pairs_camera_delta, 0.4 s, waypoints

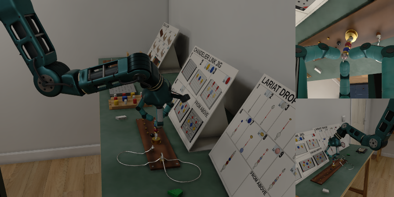R 28 78 980, -1 82 57, -77 35 -53, 18, tips 0 -18 135, 15 8 136, -15 9 136. Camera 505, -2 -93 -35

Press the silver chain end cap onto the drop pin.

position x=-1 y=-6 z=-3 rotation rx=-1.1 ry=+2.0 rz=+0.5 grip=+2 thumb thumb_x=+0 thumb_y=-1 thumb_z=+1 index index_x=+1 index_y=+1 index_z=+0 middle middle_x=-1 middle_y=+1 middle_z=+1
